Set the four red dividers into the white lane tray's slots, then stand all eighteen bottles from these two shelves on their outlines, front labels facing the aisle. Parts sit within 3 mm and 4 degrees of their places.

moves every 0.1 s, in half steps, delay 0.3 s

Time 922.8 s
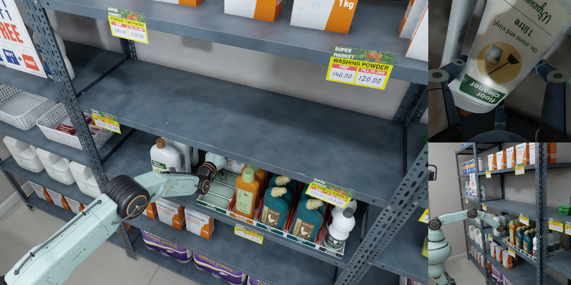C543 R510727494548499588412501548103t500435647i548530647m452529647e433678387

Rt500517500i496489500
hold
hold
hold
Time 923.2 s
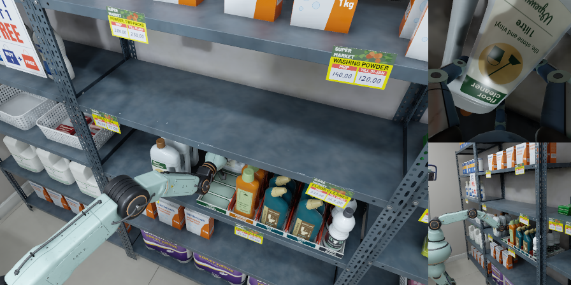C543 R511727495547499588412501547102t500437646i548531647m452531646e433678387

hold
Rt500520500i493490500m507491500
Rt500521500i489485499m511487499
Ri487480498m515482498
Ri487477498m515480498
Ri488475498m514478498
Ri488475497m513478497
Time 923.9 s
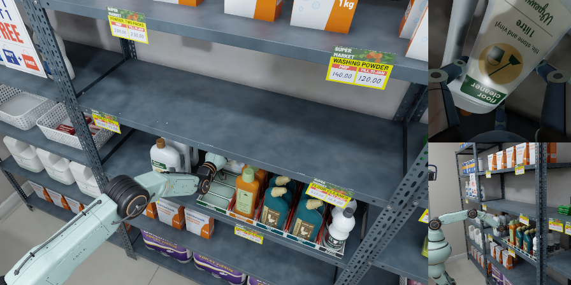C543 R510727494547499588412501547101t500437646i548531647m453530647e433678387

hold
hold
hold
R500490500
